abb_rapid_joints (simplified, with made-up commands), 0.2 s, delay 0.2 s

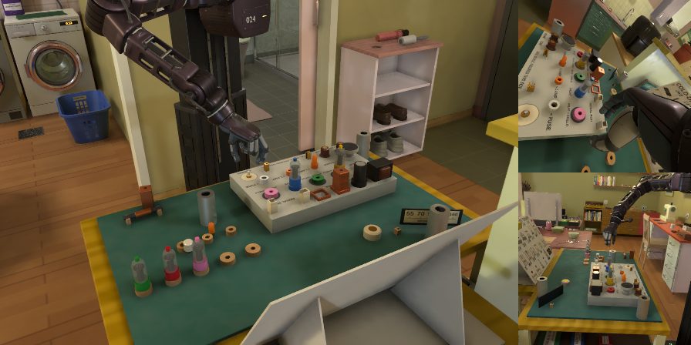R joints 89 89 -125 109 92 -20 -22, 377 -351 171, 0 0 -100, 84 54 0, 38, tips 12 14 104, 19 64 106, 5 65 105, -8 34 56, -18 32 50. Torso joints 808. Base. Camera 999 -1020 640, -58 66 -49, 76 64 -4
MoveAbsJ [88.5,89.3,-124.9,108.7,92.5,-20.0,-22.3], v10, fine, tool0;
g_MoveTo 38.0;
Set_thumb [12.5,13.9,104.5];
Set_index [19.5,64.3,105.7];
Set_middle [5.4,64.8,105.1];
Set_ring [-8.1,33.9,55.6];
Set_little [-17.8,32.4,50.0];
Set_torso [808.1];
Set_base [0.0,0.0,0.0];

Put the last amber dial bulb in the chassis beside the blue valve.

MoveAbsJ [85.1,88.3,-124.5,86.2,143.3,-34.0,-84.8], v500, fine, tool0;
g_MoveTo 38.3;
Set_thumb [12.5,14.0,104.5];
Set_index [19.4,64.2,105.7];
Set_middle [5.7,64.5,105.2];
Set_ring [-8.2,34.4,55.4];
Set_little [-17.6,32.3,50.3];
